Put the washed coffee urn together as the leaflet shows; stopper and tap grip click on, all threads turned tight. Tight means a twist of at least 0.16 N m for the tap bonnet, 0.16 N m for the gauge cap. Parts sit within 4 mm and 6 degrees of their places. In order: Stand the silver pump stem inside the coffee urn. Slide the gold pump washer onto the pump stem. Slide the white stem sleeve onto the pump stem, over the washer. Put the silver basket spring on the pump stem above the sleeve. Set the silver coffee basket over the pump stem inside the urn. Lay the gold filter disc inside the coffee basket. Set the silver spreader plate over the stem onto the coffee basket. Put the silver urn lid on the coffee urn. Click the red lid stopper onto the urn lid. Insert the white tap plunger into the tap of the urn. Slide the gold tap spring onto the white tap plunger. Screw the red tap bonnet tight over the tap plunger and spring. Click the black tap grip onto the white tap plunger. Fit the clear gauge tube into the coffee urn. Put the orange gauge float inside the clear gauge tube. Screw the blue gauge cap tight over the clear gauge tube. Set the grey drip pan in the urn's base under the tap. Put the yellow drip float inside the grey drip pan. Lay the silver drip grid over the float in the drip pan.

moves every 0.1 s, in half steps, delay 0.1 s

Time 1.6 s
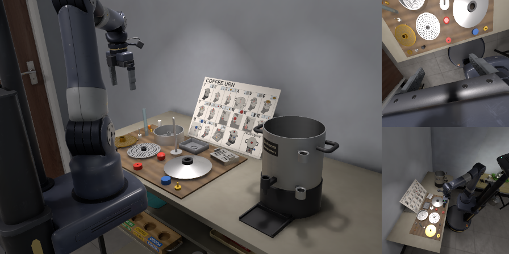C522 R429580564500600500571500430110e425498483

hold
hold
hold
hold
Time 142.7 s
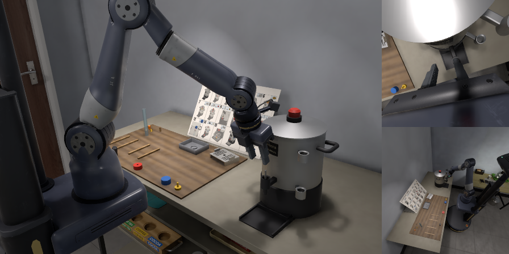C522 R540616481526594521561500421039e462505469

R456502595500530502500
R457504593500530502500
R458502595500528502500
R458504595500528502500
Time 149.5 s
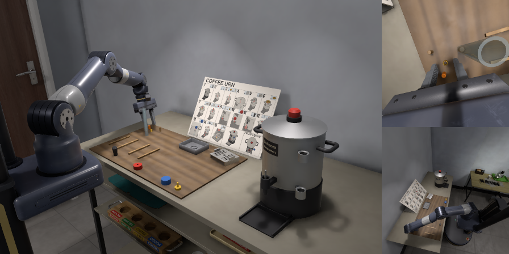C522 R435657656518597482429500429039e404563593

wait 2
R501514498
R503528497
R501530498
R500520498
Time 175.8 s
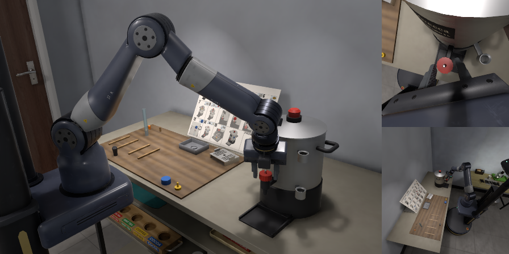C522 R546627471507593537598500481046e475523464

R498500500502444500494
R498498500500470500500
R498498500
R498498500500500498494
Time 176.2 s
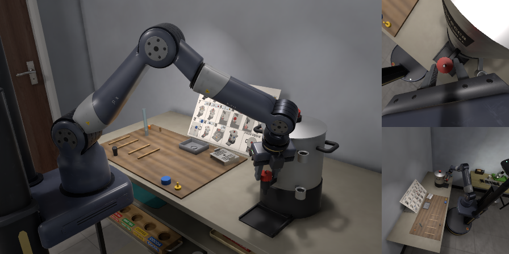C522 R546627471492592537598500521040e480529464

hold
R498498500500502500494
hold
hold
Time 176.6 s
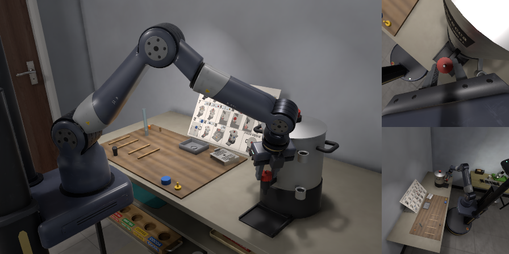C522 R546627471492592537598500521035e480529464

R498498500500510500500
R498498500500534500500
R498498500500556500500
R498500500500568500500
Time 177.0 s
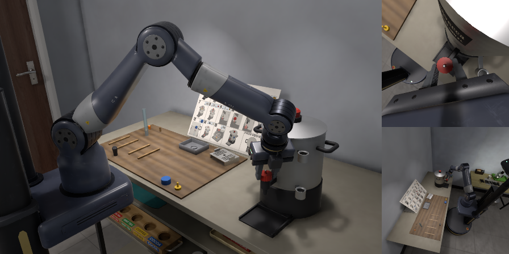C522 R546627471499592538600500503035e477525464

R498500500500574500500
R498500500500578500500
R498500500498582500500
R498498500498582500500
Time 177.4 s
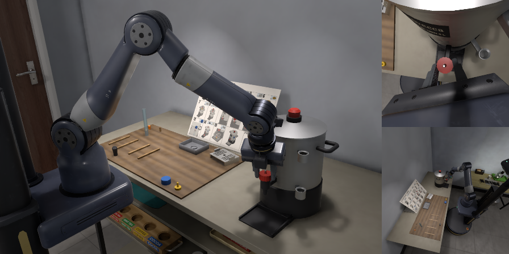C522 R546627471517592534589500455035e471520465

R498498500500582500500
R498498500500580500500
R498498500500580500500
R498498500500576500500
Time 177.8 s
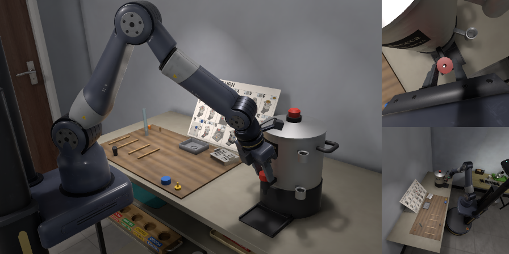C522 R546627470534593518546500411035e466515470

R498498500500572500500
R498498500500566500500
R498498500500556498500
R500498500500530498500
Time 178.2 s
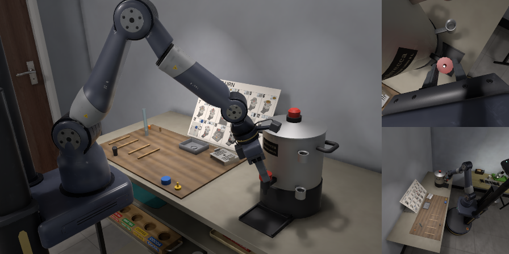C522 R546627470538593497492500400035e464513475

hold
hold
R500498500500500500511
hold
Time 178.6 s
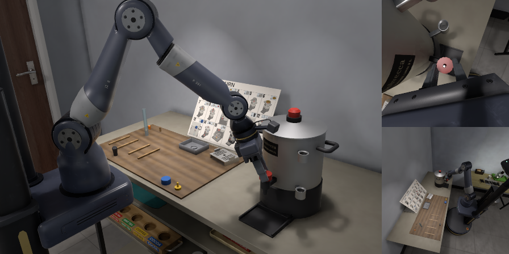C522 R546627470538592492479500402035e464513477

hold
hold
R498500499500498500500
R498500500500480500500
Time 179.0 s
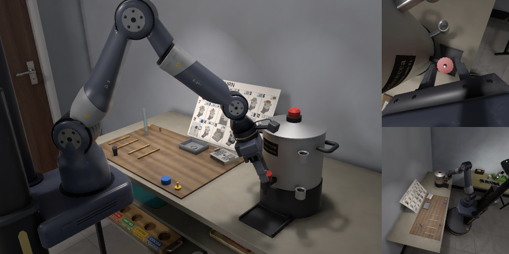C522 R546627470538592492479500402046e464513477

R498500500500456500500
R498498499500438500500
R498498499500432500500
R500498500498424500500
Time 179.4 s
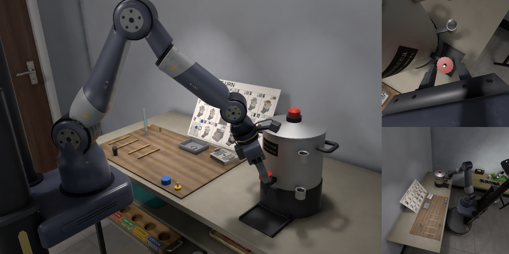C522 R546627470538592503507500400046e464513474

R500500500498420500500
R500500500500418500500
R498500500500416500500
R498500500500416500500
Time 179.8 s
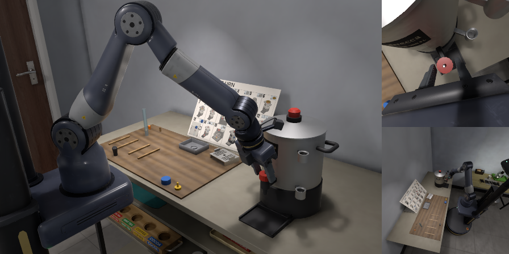C522 R546627470530592523561500421046e467516468

R498500500500416500500
R498500500500418500500
R498498500500424500500
R498498500500430500500
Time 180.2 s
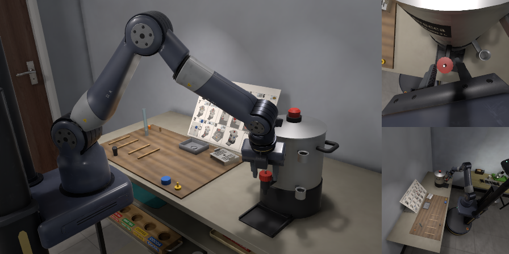C522 R546627470508592537598500479046e475524464

R498500500500434500494
R498500500500452500500
R498500500500480500494
hold
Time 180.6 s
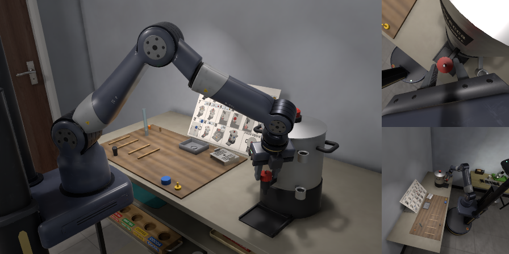C522 R546627470492592537598500520036e480529464

R498498500500500500494
hold
hold
R498498500500518500500
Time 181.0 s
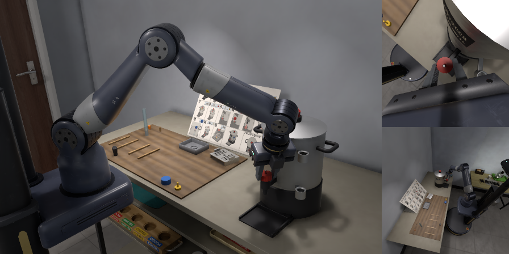C522 R546627470492592537598500521035e480529464

R498498500500542500500
R498498500500562500500
R498498500500570500500
R498498500500576500500
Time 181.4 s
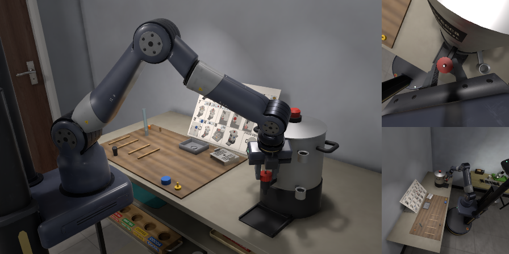C522 R546627470503592538600500493035e476525464

R498498500500580500500
R498498500500582500500
R498498500500582500500
R498498500500582500500
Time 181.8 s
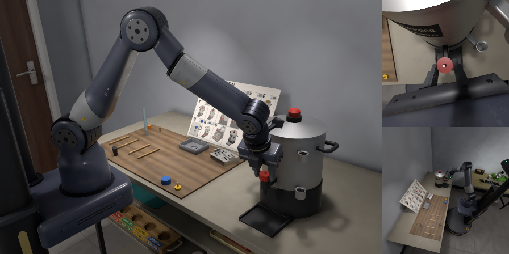C522 R546627470524592530578500438035e469518466

R500498500500582500500
R500498500500580500500
R500498500500576500500
R500498500500570500500
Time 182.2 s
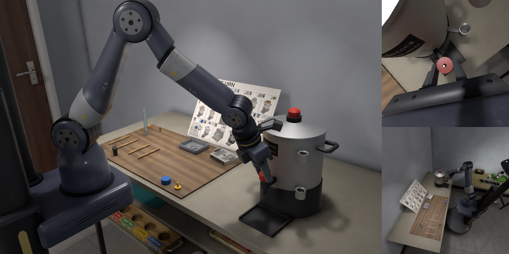C522 R546627470536592511528500404035e465514472

R500498500500566500500
R500498500500550498500
R500498500500522498500
hold
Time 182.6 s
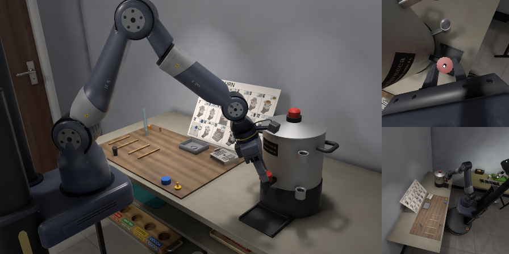C522 R546627470537592493482500402035e464513476

R500498500500500500500
hold
R500498500500500500511
hold
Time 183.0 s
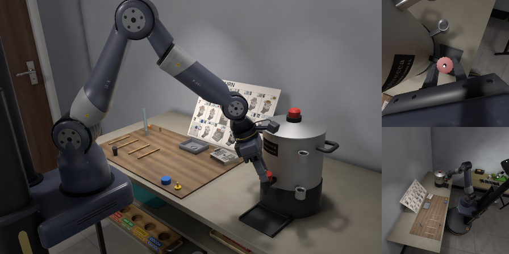C522 R546627470537592492479500402040e464513477

hold
hold
R498500499500486500500
R498500500500460500500
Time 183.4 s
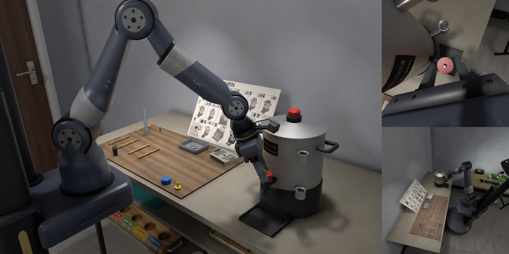C522 R546627470537592493481500402046e464513477

R498498499500442500500
R498498499500432500500
R500500500500428500500
R500500500500422500500
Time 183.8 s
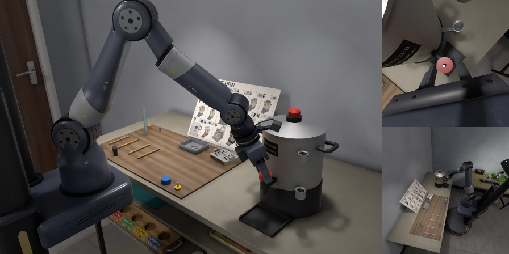C522 R546627470537592510525500403046e464513473

R500500500500418500500
R499500502500414500500
R499500502500416500500
R498498500500418500500
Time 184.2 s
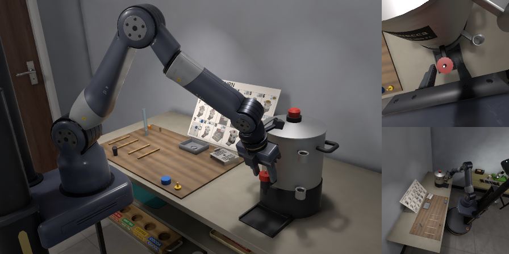C522 R546627471524592529576500435046e468517467

R498498500500418500500
R498500500500422500500
R498500499500426500500
R498500500500432500500
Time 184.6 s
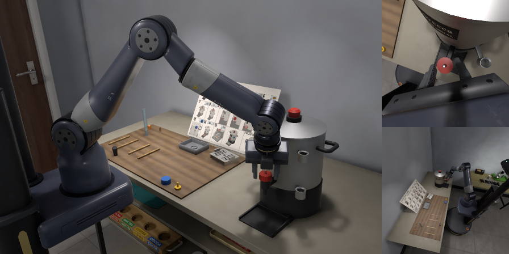C522 R546627471504592538599500490046e475524464

R498500500500446500494
R498500500500474500500
R498498500500494500494
R498498500500500498494
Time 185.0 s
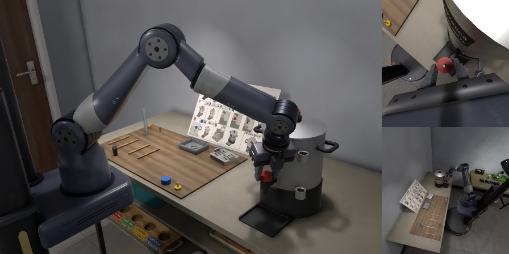C522 R546627470491592537598501521037e480529464

R500498500500500498494
hold
hold
R498498500500502500494
R498498500500514500500
